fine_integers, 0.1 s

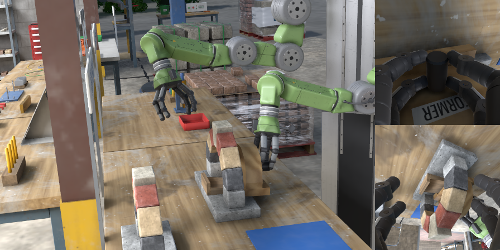R 474 -438 230, 16 43 -89, -94 35 0, 90, tips 18 -53 147, 18 52 147, -18 53 147, -18 -52 147. L 467 -133 89, 41 5 -91, 67 66 34, 21, tips 19 17 145, 18 -19 146, -18 -18 146, -18 18 146. Base. Camera 1828 535 652, -79 -55 -27, -55 83 -6
47395,-43783,23031,-15615,22416,3758,8961,1811,-5314,14652,1842,5248,14704,-1842,5315,14684,-1842,-5218,14697,46666,-13258,8921,11314,25245,3126,2064,1886,1748,14537,1842,-1916,14587,-1842,-1847,14556,-1842,1751,14560,0,0,0

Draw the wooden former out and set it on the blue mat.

47321,-43708,23103,-15617,22418,3729,8954,1815,-5330,14650,1842,5282,14702,-1842,5341,14669,-1842,-5252,14694,44818,-11285,7413,10431,24154,2224,571,1874,-621,13358,1842,1777,12494,-1842,1752,12560,-1842,-1819,12565,8,2,2
